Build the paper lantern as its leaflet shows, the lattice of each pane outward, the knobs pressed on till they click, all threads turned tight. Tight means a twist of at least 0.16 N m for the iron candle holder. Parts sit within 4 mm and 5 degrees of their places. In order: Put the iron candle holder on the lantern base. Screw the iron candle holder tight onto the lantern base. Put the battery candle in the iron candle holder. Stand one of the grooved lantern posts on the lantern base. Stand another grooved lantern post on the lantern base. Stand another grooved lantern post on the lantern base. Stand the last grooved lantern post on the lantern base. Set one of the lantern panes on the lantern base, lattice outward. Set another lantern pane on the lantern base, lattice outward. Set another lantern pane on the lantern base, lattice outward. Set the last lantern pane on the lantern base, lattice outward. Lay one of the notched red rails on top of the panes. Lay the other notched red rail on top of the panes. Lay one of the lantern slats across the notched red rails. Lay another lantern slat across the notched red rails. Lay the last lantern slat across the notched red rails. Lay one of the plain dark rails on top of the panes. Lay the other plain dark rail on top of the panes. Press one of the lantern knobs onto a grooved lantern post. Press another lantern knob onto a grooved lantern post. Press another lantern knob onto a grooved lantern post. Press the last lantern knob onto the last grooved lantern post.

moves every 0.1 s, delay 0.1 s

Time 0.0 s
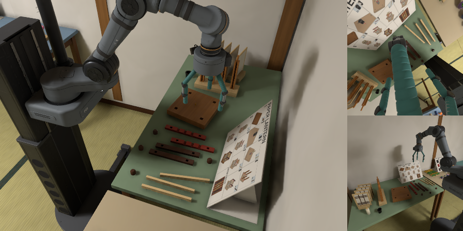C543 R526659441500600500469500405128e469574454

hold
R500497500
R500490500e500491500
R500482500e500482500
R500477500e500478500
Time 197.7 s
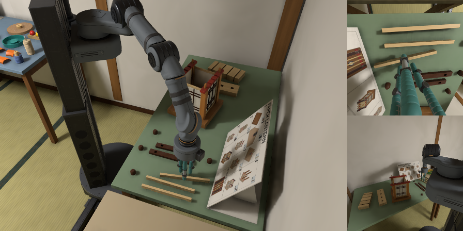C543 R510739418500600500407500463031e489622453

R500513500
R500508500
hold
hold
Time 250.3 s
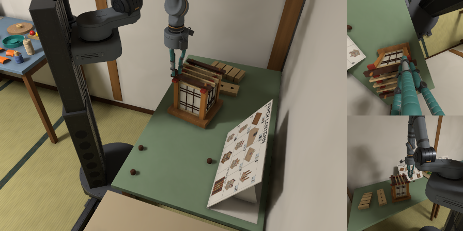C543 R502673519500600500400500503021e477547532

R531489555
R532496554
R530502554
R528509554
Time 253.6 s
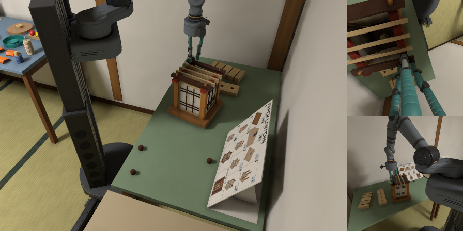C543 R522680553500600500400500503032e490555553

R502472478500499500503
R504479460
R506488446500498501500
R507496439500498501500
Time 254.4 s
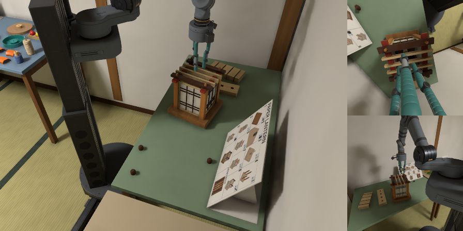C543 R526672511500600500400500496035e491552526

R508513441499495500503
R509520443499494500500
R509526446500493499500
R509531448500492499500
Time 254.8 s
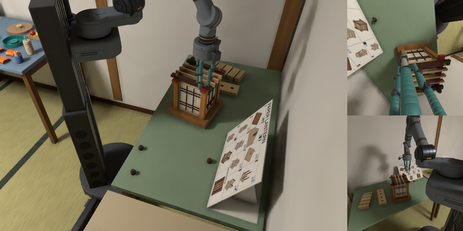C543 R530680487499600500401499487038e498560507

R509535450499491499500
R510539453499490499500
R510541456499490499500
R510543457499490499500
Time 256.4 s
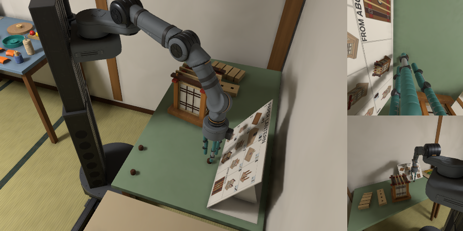C543 R539735441500600499412500453038e507618468

R500508499
R499515499501500500500
R499518499
R500517499
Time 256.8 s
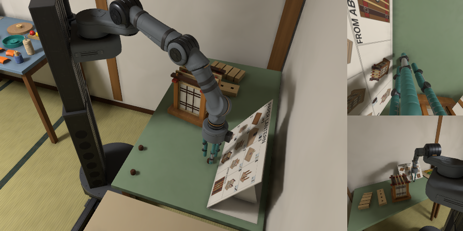C543 R538740440500600500412500453038e506624467

R500513500
R500508500
hold
hold
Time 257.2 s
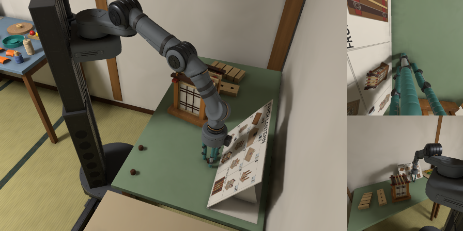C543 R538744440500600500412500453038e505629467

R501500500500500499461
hold
hold
hold
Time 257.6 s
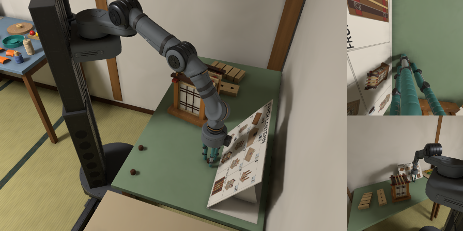C543 R539744440501600500412501452026e505629467

hold
hold
hold
hold
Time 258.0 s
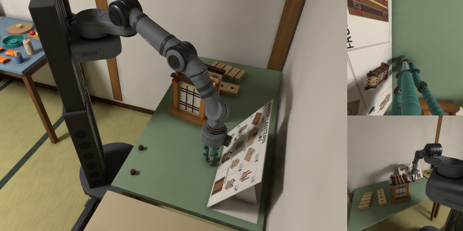C543 R539744440501600500412501453022e505629467

hold
hold
R500488502
R501474506
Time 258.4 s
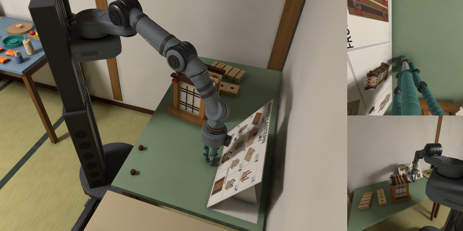C543 R538742441501600500412501453021e506626467

R505461516
R508455527
R512453536
R513454541500500502500
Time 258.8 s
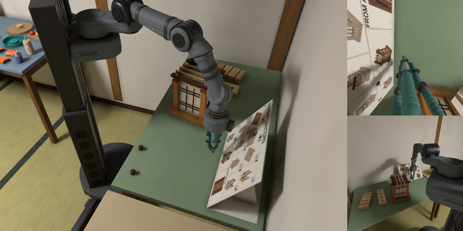C543 R542724450502600500412502453021e510605474

R513457544
R514458546
R514459546
R514459547
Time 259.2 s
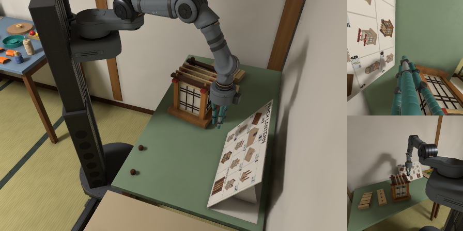C543 R548706469501600499412501453021e513588490

R514459547
R513459547
R511460547
R509460548
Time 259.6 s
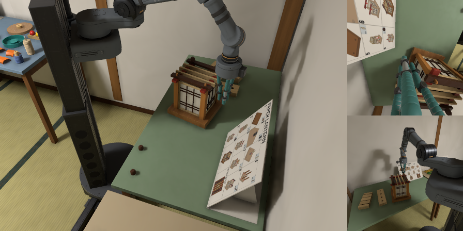C543 R554688489501600500412500453021e512574506

R506462550
R502466553
R499474557
R497482559500500501500
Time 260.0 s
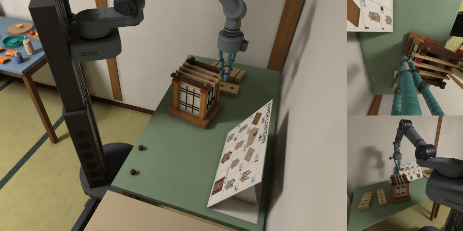C543 R555673512501600500412501453021e508564523

R496494558
R496505553
R497517534
R500523513
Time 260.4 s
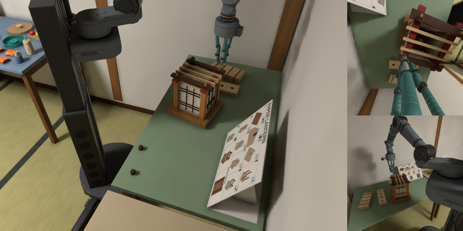C543 R553675533500600499412499453021e508564537

R501516501
R501506498
hold
hold
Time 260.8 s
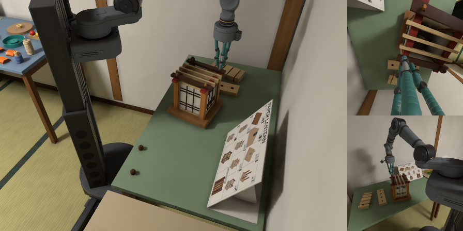C543 R553679533500600500412500453021e509566536

hold
hold
R500504500
R500508501
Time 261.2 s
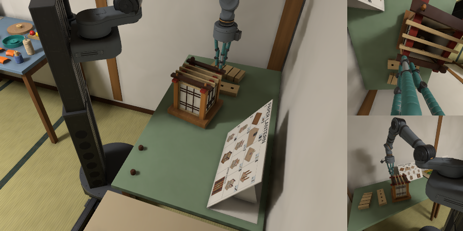C543 R553680533500600500412500453021e509566537

R501510501
R501509500
R500508499
R500507499
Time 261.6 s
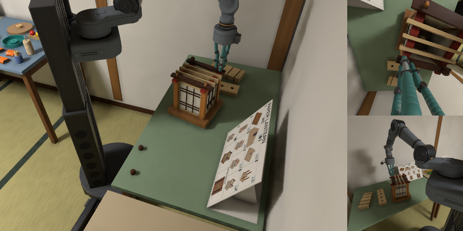C543 R554683533500600500412500453021e511568537

R499508500
R500510500
hold
hold
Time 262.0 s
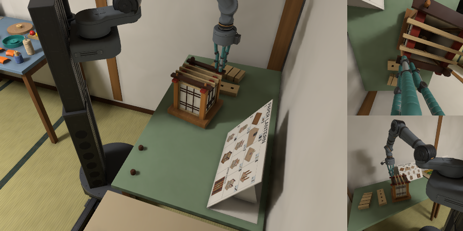C543 R554684533501600500412500453021e511569537

hold
R499505500
R499501500500500501511
hold
R499500499
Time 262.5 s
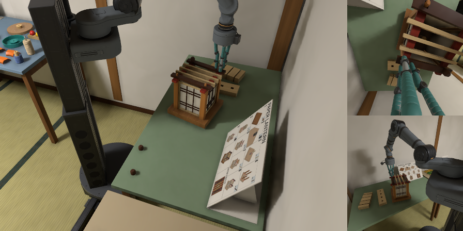C543 R554684534500600500412500453023e511569537

hold
R500499500
hold
hold
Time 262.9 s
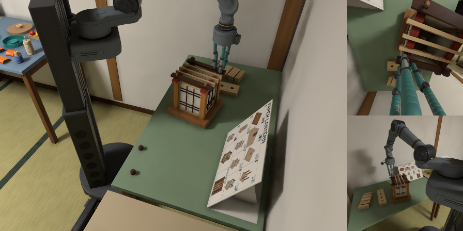C543 R553684533500600500412500453032e511569536

hold
hold
R500489500
R499478499
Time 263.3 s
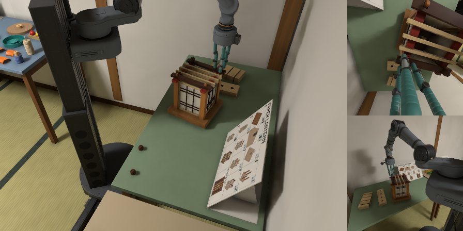C543 R554682533500600500412500453032e510568537

R492472493
R481473485500500500503
R468481473500500500503
R458491465
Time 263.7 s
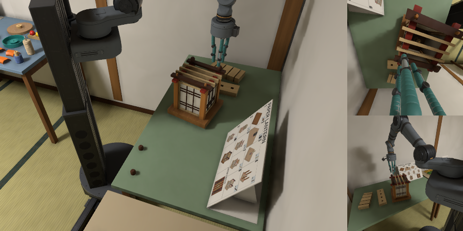C543 R546671527501600500412501453036e502557533

R454499460
R453504459
R453510460e483493476
R454514460e486498474
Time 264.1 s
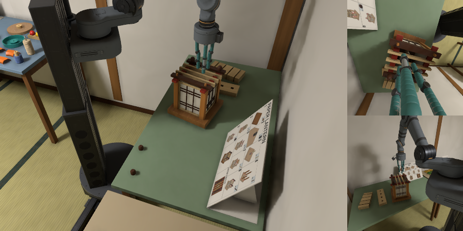C543 R526672510501600500412501453035e492551523

R455518461
R457521461500500501503
R459526461
R460530462
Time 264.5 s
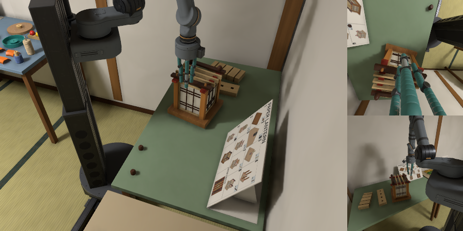C543 R507681493501600501412501453039e489553507

R461533465
R463535466499500501500
R463536466
R462537467
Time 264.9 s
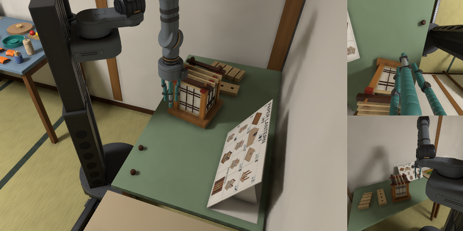C543 R491696479500600500412500452038e486564485

R461537468
R461536470
R460537472
R460539475
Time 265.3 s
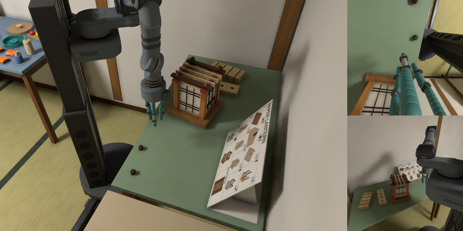C543 R474713466500600501412500452038e473579468

R463542478
R469543481
R481537489
R493529496
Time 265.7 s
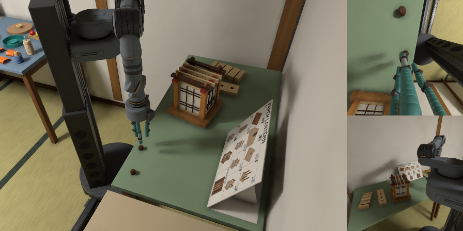C543 R460730459500600501412501453038e461597455

R500516499
Re496509556
R500500500
Re495503552
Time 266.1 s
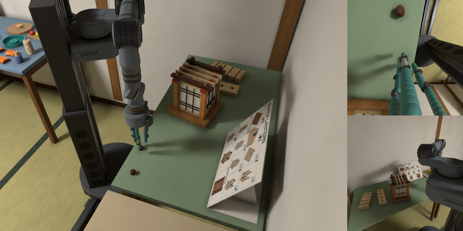C543 R460734459500600500412500453038e461601455

Re495503551
R501500500e495503551
hold
hold
R501508500
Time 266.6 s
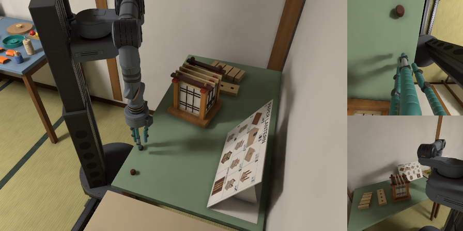C543 R460734459500600500412500453038e461601455

R501516500
R500519500
R500517499
R500512499
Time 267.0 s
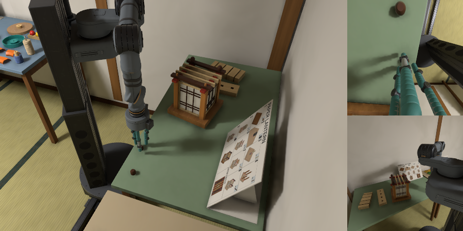C543 R460741459500600500412500453038e461608454

R500507500
R500503500
hold
hold
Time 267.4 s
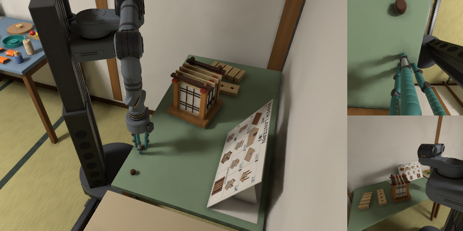C543 R460743459500600500412500453038e461610454

R500500500500500500461
hold
hold
hold
hold
